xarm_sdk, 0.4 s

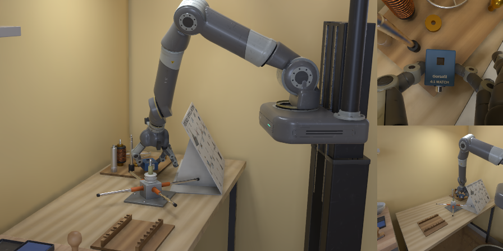R 535 -356 58, 14 -45 -88, -95 -31 0, 49, tips 0 -37 175, 30 102 173, 0 35 177, -30 103 173. Base. Camera 546 1617 656, -8 -97 -22, -100 8 2
arm.set_servo_cartesian([535.5, -356.4, 57.8, 180.0, -28.0, -72.1])
arm.set_gripper_position(273)
arm.move_thumb(0.0, -37.3, 175.1)
arm.move_index(30.3, 101.9, 172.6)
arm.move_middle(0.0, 34.8, 177.2)
arm.move_ring(-30.3, 103.3, 172.5)
base.move(0.0, 0.0, 0.0)

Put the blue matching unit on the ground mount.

arm.set_servo_cartesian([557.2, -312.8, 120.7, 179.6, -26.5, -62.8])
arm.set_gripper_position(192)
arm.move_thumb(0.0, -6.0, 164.3)
arm.move_index(30.3, 94.9, 176.6)
arm.move_middle(0.0, -10.3, 158.3)
arm.move_ring(-30.3, 98.5, 175.1)
